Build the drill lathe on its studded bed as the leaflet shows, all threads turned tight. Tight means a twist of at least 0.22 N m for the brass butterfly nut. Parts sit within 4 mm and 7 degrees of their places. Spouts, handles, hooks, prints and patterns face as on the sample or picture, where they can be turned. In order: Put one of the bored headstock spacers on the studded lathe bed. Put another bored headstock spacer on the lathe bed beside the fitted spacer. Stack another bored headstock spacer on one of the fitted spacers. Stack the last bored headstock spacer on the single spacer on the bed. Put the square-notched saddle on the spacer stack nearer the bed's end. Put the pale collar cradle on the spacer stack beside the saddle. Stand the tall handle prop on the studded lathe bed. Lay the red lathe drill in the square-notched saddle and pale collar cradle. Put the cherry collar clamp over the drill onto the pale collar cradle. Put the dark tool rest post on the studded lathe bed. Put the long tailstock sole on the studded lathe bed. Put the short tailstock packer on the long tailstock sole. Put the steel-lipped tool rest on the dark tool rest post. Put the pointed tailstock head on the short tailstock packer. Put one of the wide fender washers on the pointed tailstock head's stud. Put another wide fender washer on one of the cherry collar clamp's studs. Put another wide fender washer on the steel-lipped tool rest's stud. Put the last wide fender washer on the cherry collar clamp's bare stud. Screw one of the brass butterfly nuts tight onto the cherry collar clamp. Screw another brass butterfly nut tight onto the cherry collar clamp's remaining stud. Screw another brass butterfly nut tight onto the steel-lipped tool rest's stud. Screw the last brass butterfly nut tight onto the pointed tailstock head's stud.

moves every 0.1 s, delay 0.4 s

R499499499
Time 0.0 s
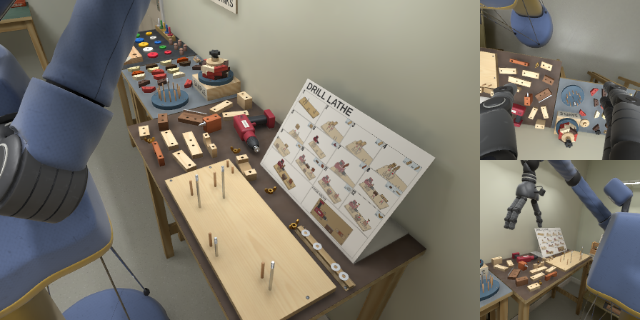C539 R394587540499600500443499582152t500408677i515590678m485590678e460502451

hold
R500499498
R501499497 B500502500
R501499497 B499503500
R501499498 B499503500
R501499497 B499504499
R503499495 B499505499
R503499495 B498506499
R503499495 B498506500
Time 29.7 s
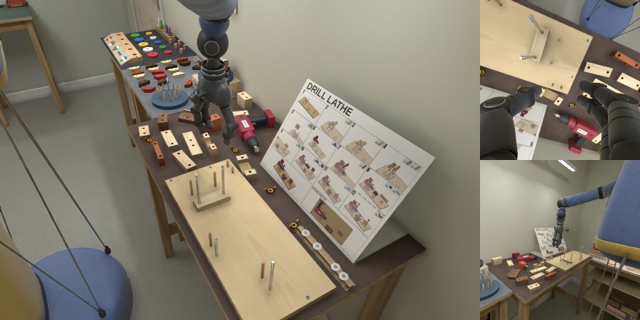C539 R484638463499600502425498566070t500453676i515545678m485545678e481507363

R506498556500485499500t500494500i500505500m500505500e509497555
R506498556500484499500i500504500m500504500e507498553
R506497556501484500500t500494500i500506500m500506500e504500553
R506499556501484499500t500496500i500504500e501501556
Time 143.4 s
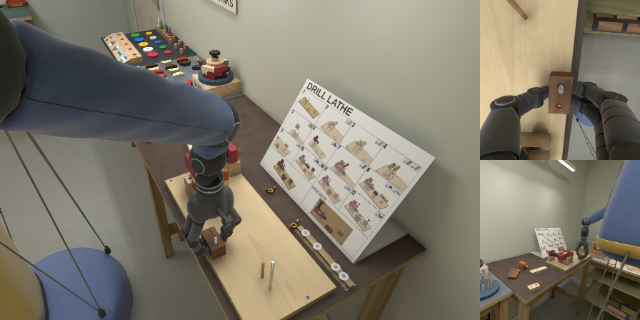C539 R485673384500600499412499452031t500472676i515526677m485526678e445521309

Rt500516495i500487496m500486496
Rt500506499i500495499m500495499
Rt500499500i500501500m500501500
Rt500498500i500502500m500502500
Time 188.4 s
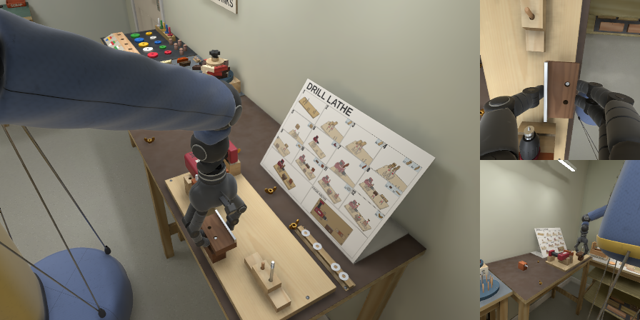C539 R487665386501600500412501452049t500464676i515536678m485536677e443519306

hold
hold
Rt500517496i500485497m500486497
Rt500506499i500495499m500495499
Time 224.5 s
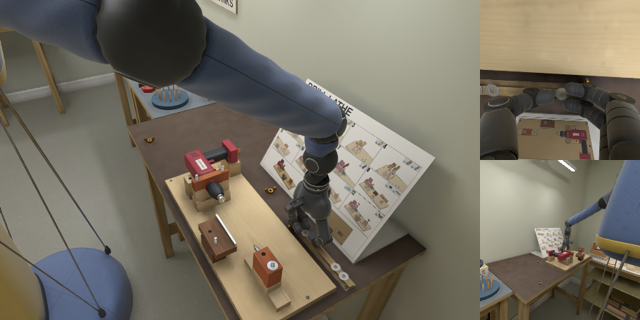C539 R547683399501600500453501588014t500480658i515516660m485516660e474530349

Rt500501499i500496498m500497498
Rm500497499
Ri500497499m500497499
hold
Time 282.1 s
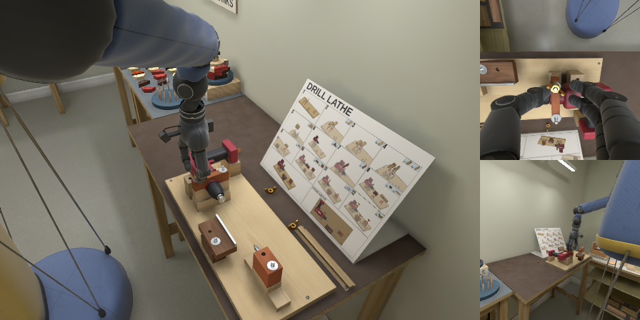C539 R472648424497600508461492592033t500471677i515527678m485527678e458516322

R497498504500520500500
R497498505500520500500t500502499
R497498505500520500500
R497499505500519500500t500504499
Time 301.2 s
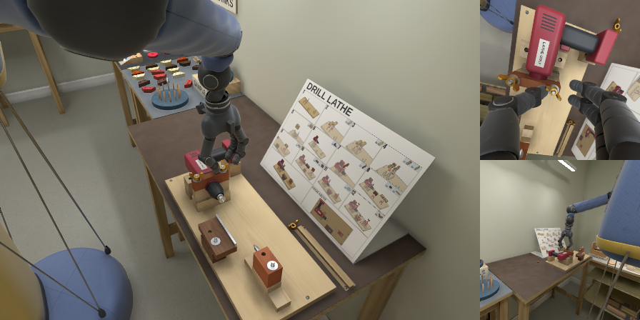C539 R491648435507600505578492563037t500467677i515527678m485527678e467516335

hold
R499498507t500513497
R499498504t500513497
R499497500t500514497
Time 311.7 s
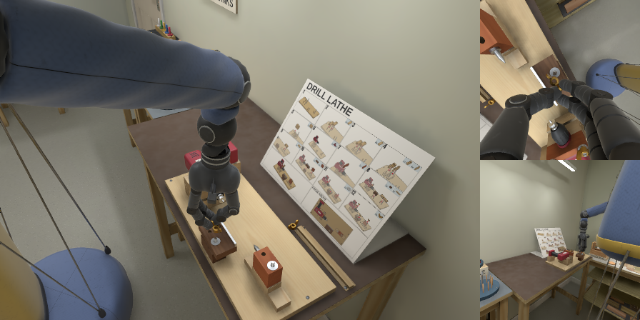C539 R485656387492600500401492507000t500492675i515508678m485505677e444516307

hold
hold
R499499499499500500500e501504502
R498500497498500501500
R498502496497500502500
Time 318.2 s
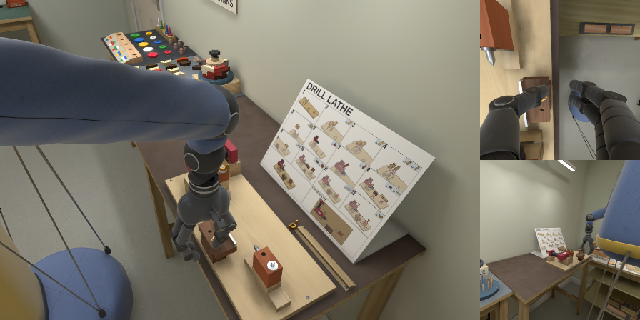C539 R477660373494600497410493456034t500470677i515526678m485527678e433518298

R518500498500497500500t500497501
R514498492500498500500t500497501
R509498490500498500500t500497501
R506498491
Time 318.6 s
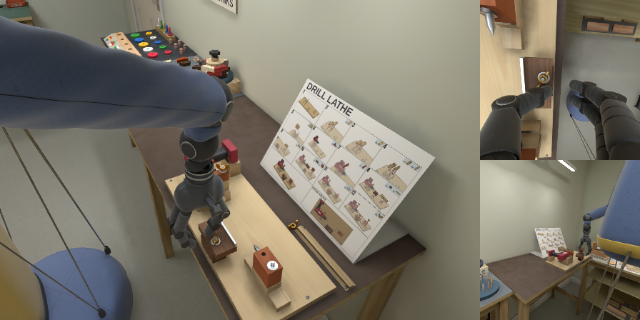C539 R480661382494600496413492452030t500474676i515526678m485527678e442518305

R502499493500502499500
R500499495500507499500
R497499496500513499500
R495499497500518500500
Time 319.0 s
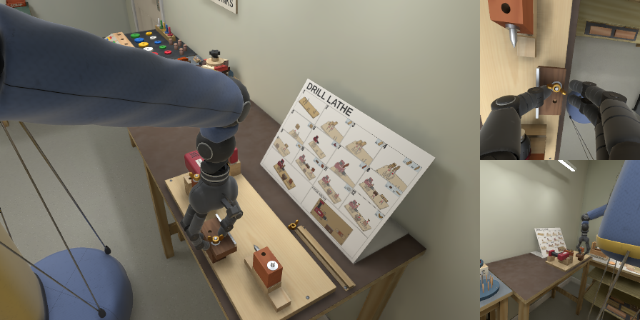C539 R486661379493600496415492449032t500472677i515526678m485527678e442518305

R494499498500520500500
R494499498500521500500
R493499499500521500500t500502499
R492499499499521500500t500503499
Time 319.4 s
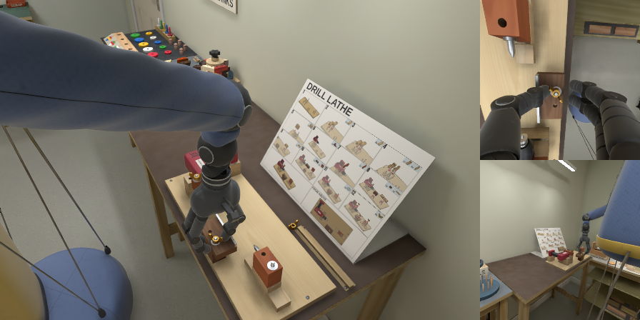C539 R486661378494600497409493459034t500470677i515526678m485527678e439518303

R491499500499520500500t500504499
R490499500500520500500t500506499
R490499500500519501500t500507498
R490499500500517501500t500509498
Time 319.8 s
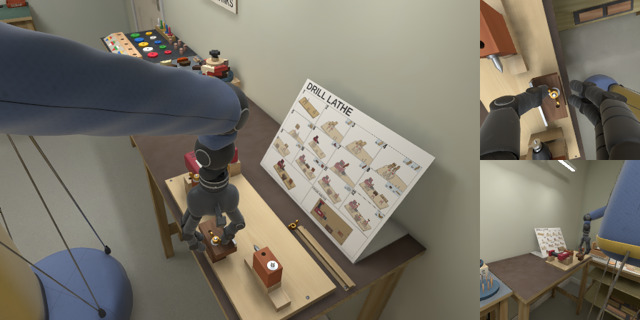C539 R484661377493600500401493487036t500468677i515526678m485527678e437518302

R491499501500513501500t500511497
R491500500500509500500t500513497
Rt500515497
R492499499499502501500t500517496
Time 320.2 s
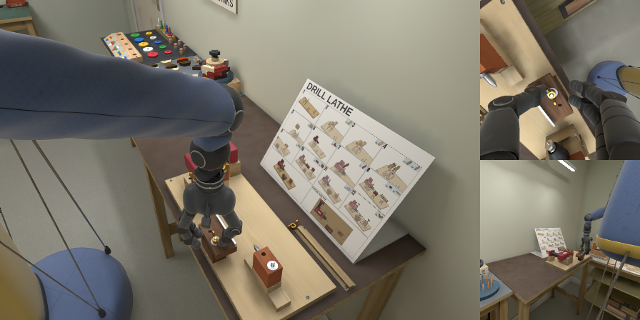C539 R482661378494600502402493516039t500465678i515526678m485527678e436518300

Rt500518496
Rt500519495
R493500499500501501500t500521495
R497499500t500521494
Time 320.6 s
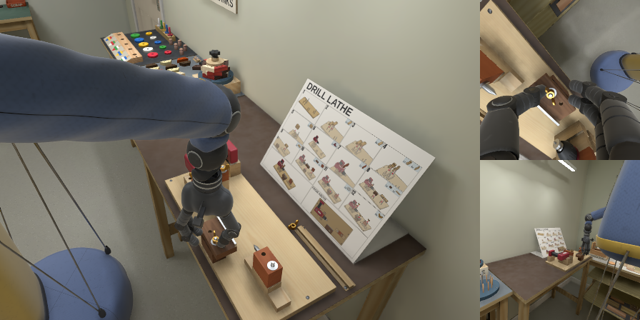C539 R482661378495600502403494523040t500465678i515526678m485527678e435518299

R502499501t500522494
R505497503t500521494
R505495505t500518494
R502492505
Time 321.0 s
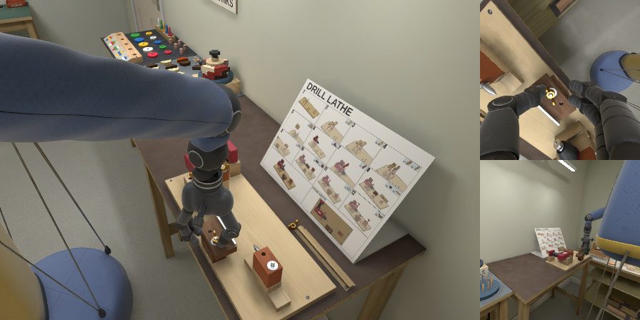C539 R483661378494600502403494524037t500468678i515526678m485527678e435518300

R499489503t500505499i500499500m500497500
R498482502t500499500
R502476503500502500500t500495503i500496500m500497500
R513476508500505500500t500495502i500499500m500499500
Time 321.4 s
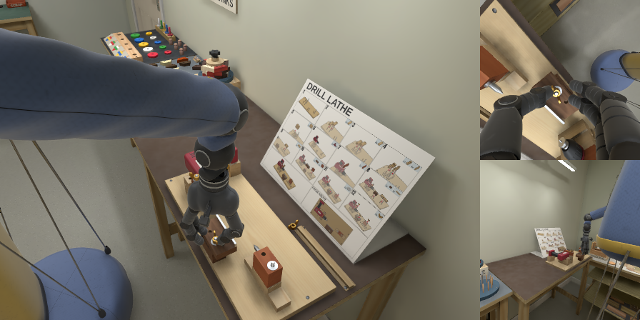C539 R486660379493600502403493524024t500480675i515526678m485527678e437518301

R524481513499509500500t500501501i500498499m500498499e517495512
R536488521499513500500t500499501i500496500m500496500e528495523
R546493525499515500500t500501501e535495531
R548498526500517500500m500497501e535497533
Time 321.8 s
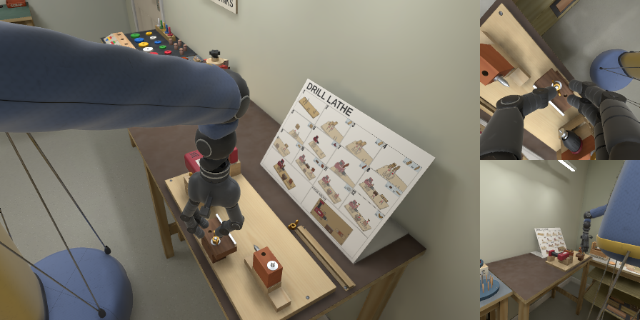C539 R486652380494600503404493526021t500481675i515524678m485524678e436517301

R548498526500517499500i500496501m500496501
R548498526500517499500i500499500m500499500
R548498527500517499500t500504499i500497499m500497499
R548501526500517499500t500501500i500499500e532501540
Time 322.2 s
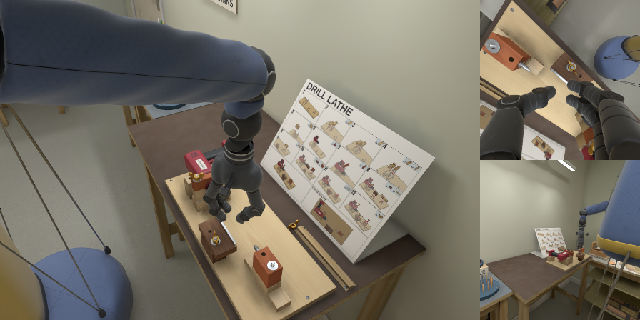C539 R506649390493600504412493547017t500481676i515520678m485521678e449515312

R547505526500517499500t500503499i500497499m500496499
R540518522500515499500t500498501i500499501m500499501
R532531518500512499500
R521539511500508499500t500498501
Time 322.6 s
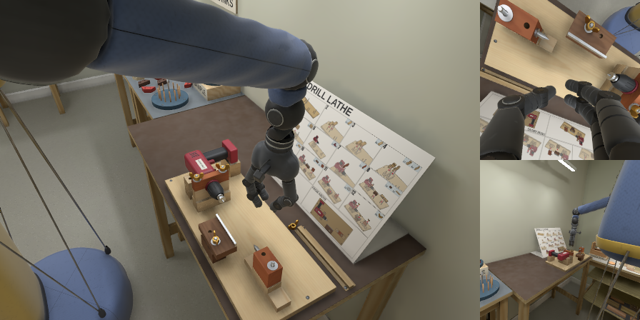C539 R527649401495600505426492567012t500483676i515518678m485518678e462515327

R511539507500504499500
R502534502e508517518
R498525500
R497515499
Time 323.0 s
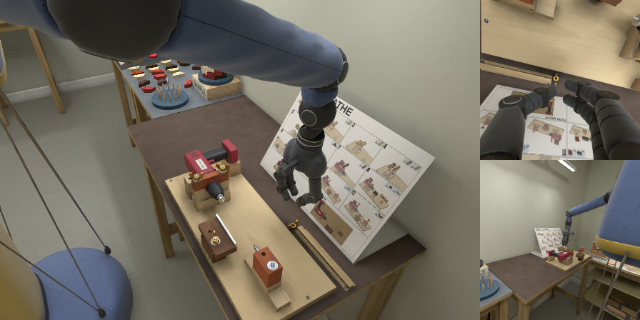C539 R541661409495600506440492579013t500482677i515517678m485517678e472521343

R498508499
hold
hold
hold
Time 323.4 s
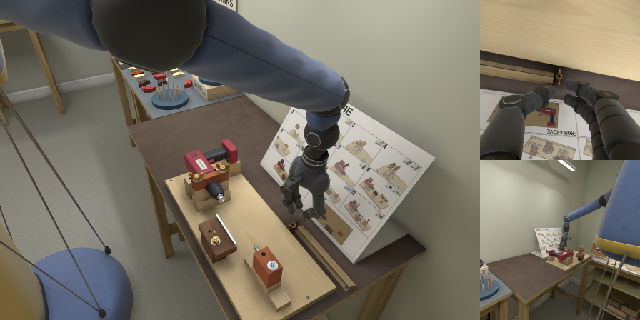C539 R542672410495600506440492580013t500482677i515517679m485517678e474526348

hold
hold
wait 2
R498499500t500502499i500498499m500498499
R497501500500501500500t500505498i500495498m500495498
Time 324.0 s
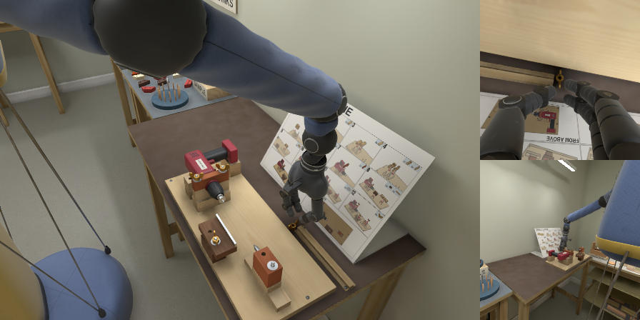C539 R543674409496600506440493580013t500482677i515517679m485517678e474526348

R497504500t500502499i500498499m500498499
R498506500t500503499i500497499m500497499
R499505500t500504499i500496499m500497499
R499503501t500505498m500496499
R497501503500497499500t500505498i500496499m500496499
R496499505500494499500t500496502i500503502m500502502
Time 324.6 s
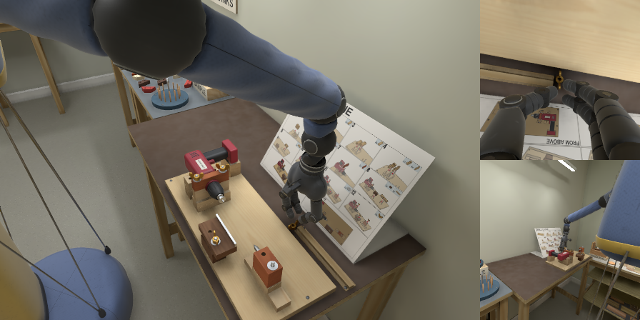C539 R542676409496600506441493580007t500485675i515514677m485514677e474527348

R494498506500491500500t500495503i500504502
R493499507500489500500
R493499507500488500500m500502500
R493498506500487500500i500501500
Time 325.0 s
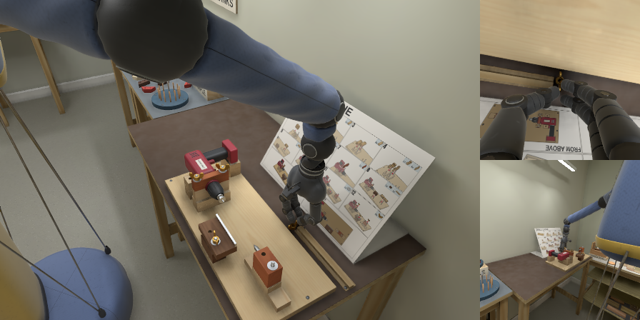C539 R542677410496600506438493578000t500489674i515510677m485511677e474528349

R493498504500489500500
R495498502500493500500
R498498501500497500500
R501498501e504499509
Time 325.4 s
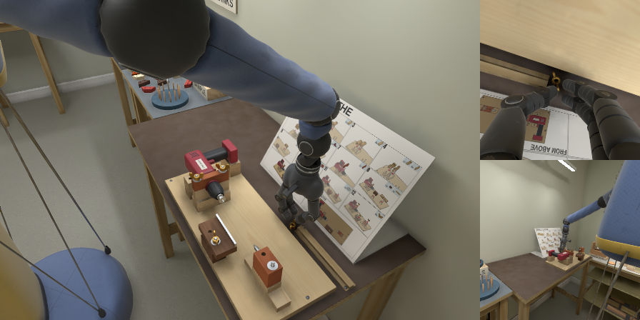C539 R540677412495600505427493568007t500484677i515514678m485514678e475527350

R502499500e504499509
R502498500e503502507
hold
hold
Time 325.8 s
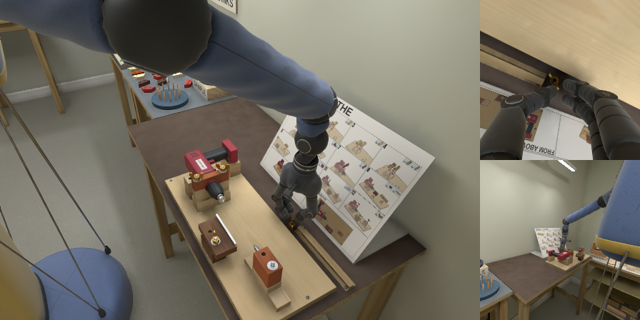C539 R539677413495600505421493561008t500484677i515514678m485514678e475527351

hold
R499498501500503500500
R499499501500506500500
R499501501500507500500
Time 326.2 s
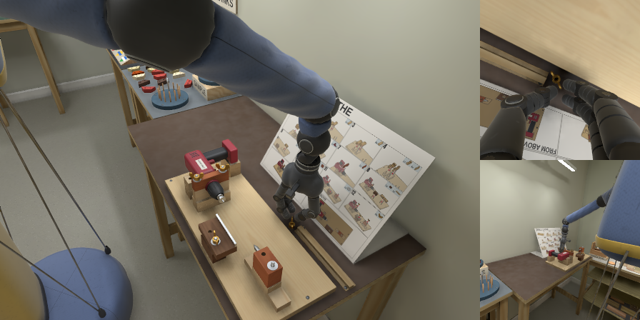C539 R540677413494600505421493561008t500484677i515514678m485514678e476526352

R499503501500507500500
R499504501
R498505501
R499503501
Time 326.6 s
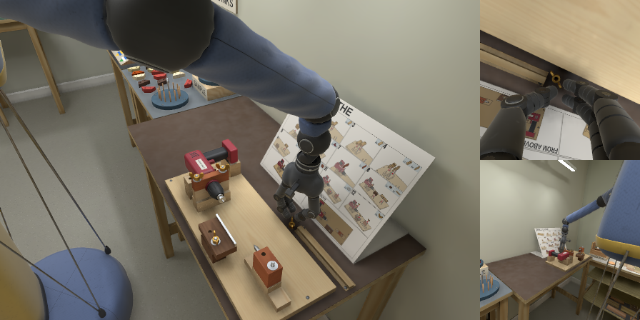C539 R540678413495600505425493565008t500484677i515514678m485514678e476527352

R499501500
R499500500
hold
Rt500505500i500495500m500496500
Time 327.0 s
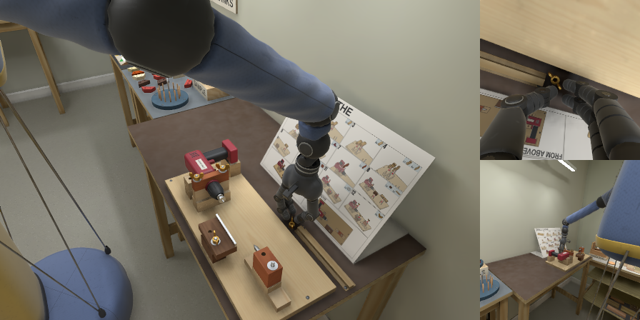C539 R540680414495600505428492569008t500484677i515514678m485514678e476529353

hold
Ri500495500m500496500
Rt500504500i500495500m500495500
hold
Rt500502499i500497499m500499499
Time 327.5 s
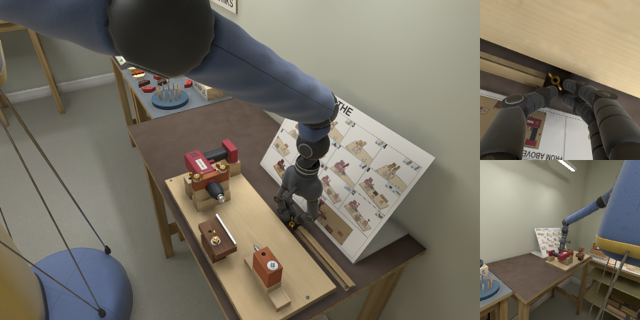C539 R540680413495600505428493569004t500486677i515513678m485513678e476529353

Rt500505498i500496498m500498499
Rt500507497i500494497m500497498
hold
R498496501i500494497m500496498
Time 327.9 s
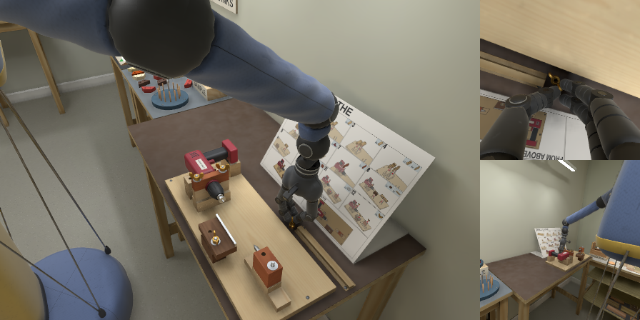C539 R540681413495600505428493569000t500490677i515509679m485508678e476529353

R498492501i500493497m500497499
R498483500
R498472498
R495464491
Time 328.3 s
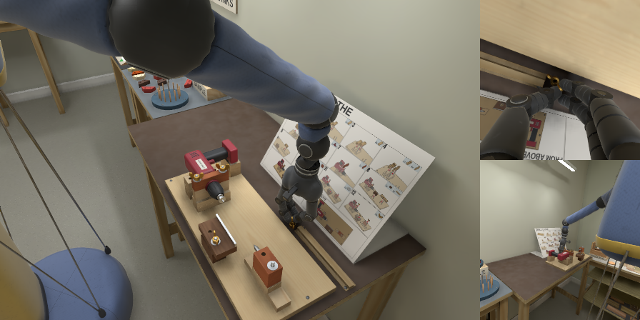C539 R540681414495600505428492569000t500492676i515508678m485507677e476529353

R491462480
R487463468499499500500
R484465460e480483465
R482467456500498501500e479485464
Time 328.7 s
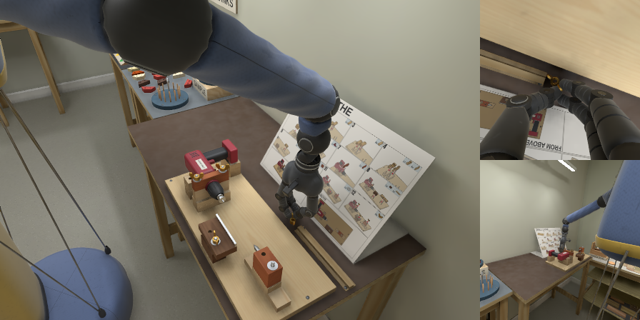C539 R540673413495600506428493569000t500492676i515508678m485506676e474524347

R481468455
R482468455500498501500
R482469455
R482472455499499501500
